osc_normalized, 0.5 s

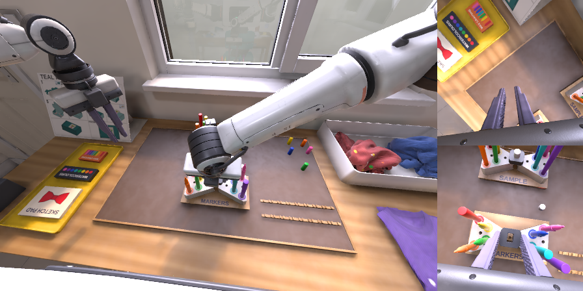R 396 40 106, 35 1 -94, -1 -100 -1, 45. L 459 361 209, 0 0 -100, 87 -50 0, 21. Base. Camera 149 8 528, 68 6 -73, 9 -100 0

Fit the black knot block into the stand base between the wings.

[0.001, -0.006, -0.123, -0.013, -0.001, 0.000, 0.47, 0.000, 0.000, 0.000, 0.000, 0.000, 0.000, 0.68, 0.000, 0.000, 0.000]
